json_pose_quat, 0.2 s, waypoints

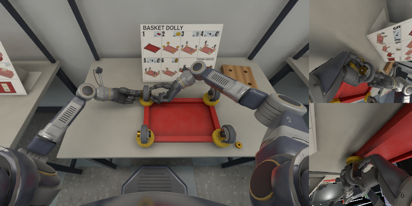R 493 10 88, -1 100 0, -42 0 -91, 32, tips 15 25 124, 23 71 126, 7 72 125, -10 40 66, -22 39 60. L 492 73 86, 0 -100 0, -49 0 87, 30, tips 15 -25 124, 24 -70 125, 6 -68 126, -10 -40 66, -22 -39 59. Base. Head 0 57. Camera 104 0 598, 54 0 -84, 0 -100 0
{"right": {"position": [0.493, 0.010, 0.088], "rotation": [0.690, -0.690, 0.151, 0.155], "gripper": 0.032, "thumb": [0.015, 0.025, 0.124], "index": [0.023, 0.071, 0.126], "middle": [0.007, 0.072, 0.125], "ring": [-0.010, 0.040, 0.066], "little": [-0.022, 0.039, 0.060]}, "left": {"position": [0.492, 0.073, 0.086], "rotation": [0.683, 0.685, -0.180, 0.181], "gripper": 0.030, "thumb": [0.015, -0.025, 0.124], "index": [0.024, -0.070, 0.125], "middle": [0.006, -0.068, 0.126], "ring": [-0.010, -0.040, 0.066], "little": [-0.022, -0.039, 0.059]}, "base": [0.000, 0.000, 0.000], "head": [0.002, 0.998]}

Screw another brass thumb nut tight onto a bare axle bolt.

{"right": {"position": [0.492, 0.002, 0.090], "rotation": [0.690, -0.690, 0.152, 0.156], "thumb": [0.014, 0.025, 0.124], "index": [0.024, 0.072, 0.127], "middle": [0.007, 0.070, 0.125]}, "left": {"position": [0.491, 0.084, 0.091], "rotation": [0.683, 0.684, -0.179, 0.182], "gripper": 0.029, "thumb": [0.016, -0.025, 0.124], "middle": [0.006, -0.067, 0.126], "little": [-0.021, -0.039, 0.059]}}
